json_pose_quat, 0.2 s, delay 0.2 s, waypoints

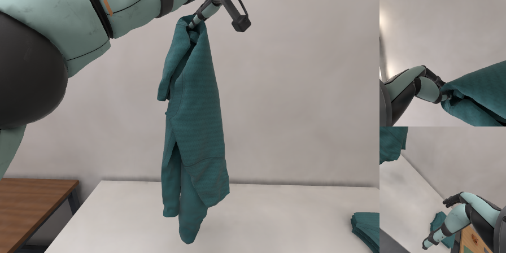R 305 -471 1386, 0 0 -100, 100 0 0, 81, tips 13 -10 103, 18 89 104, 3 90 105. L 573 14 1611, 61 61 -50, -79 43 -44, 1, tips 13 -28 105, 18 -41 105, 3 -42 107. Base. Head 3 19. Camera 100 2 1534, 93 5 -35, 5 -100 0
{"right": {"position": [0.305, -0.471, 1.386], "rotation": [0.001, 0.707, 0.708, -0.001], "gripper": 0.081, "thumb": [0.013, -0.010, 0.103], "index": [0.018, 0.089, 0.104], "middle": [0.003, 0.090, 0.105]}, "left": {"position": [0.573, 0.014, 1.611], "rotation": [0.495, -0.529, 0.687, 0.062], "gripper": 0.001, "thumb": [0.013, -0.028, 0.105], "index": [0.018, -0.041, 0.105], "middle": [0.003, -0.042, 0.107]}, "base": [0.000, 0.000, 0.000], "head": [0.053, 0.332]}

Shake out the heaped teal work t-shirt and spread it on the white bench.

{"right": {"rotation": [-0.001, 0.707, 0.707, 0.000]}, "left": {"position": [0.572, 0.013, 1.607], "rotation": [0.506, -0.539, 0.670, 0.058], "gripper": 0.000, "thumb": [0.016, -0.062, 0.089], "index": [0.015, -0.020, 0.093], "middle": [0.004, -0.029, 0.099]}, "base": [0.000, -0.001, 0.000], "head": [0.053, 0.331]}
